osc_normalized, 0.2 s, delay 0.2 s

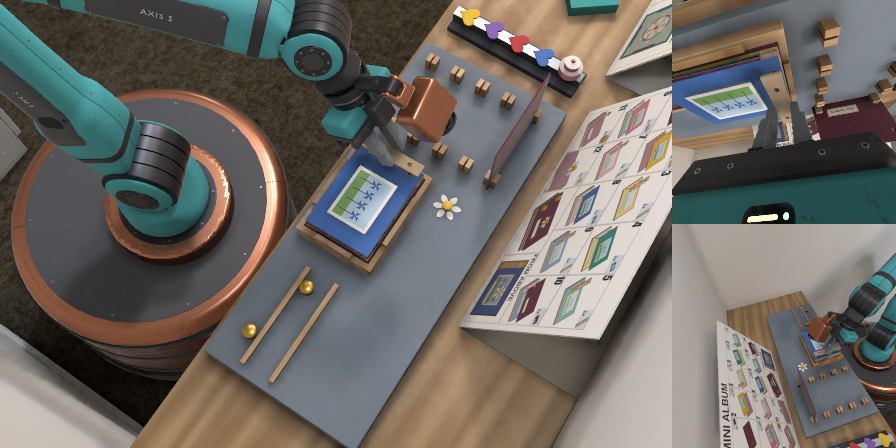R 520 -43 109, 46 -21 -86, 41 91 0, 19. Base. Camera 584 -568 1140, -11 36 -93, 98 17 -5

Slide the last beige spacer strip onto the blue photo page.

[0.000, 0.000, -0.030, 0.000, 0.000, 0.000, 0.99, 0.000, 0.000, 0.000]
